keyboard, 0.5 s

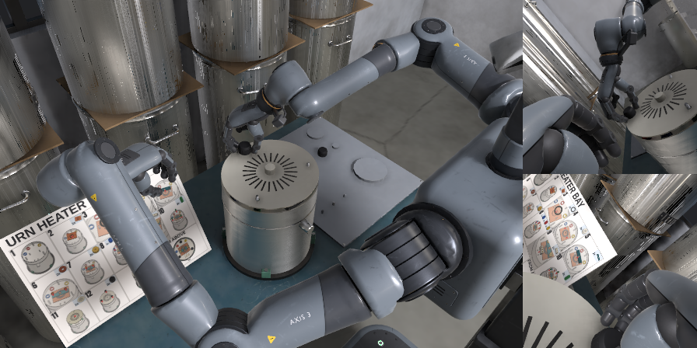R -41 704 803, 2 100 1, -97 1 22, 31, tips 17 23 123, 26 71 124, 6 69 124, -14 43 57. L -196 619 597, 18 94 30, -49 35 -80, 20, tips 17 -29 123, 25 -65 125, 6 -65 124, -14 -66 121. Base. Camera 991, 0 70 71, 100 0 0

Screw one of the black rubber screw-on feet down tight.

R> d1 r1 s2 q49 z2 thumb 0 -1 0 middle 0 1 0 ring 0 -2 4
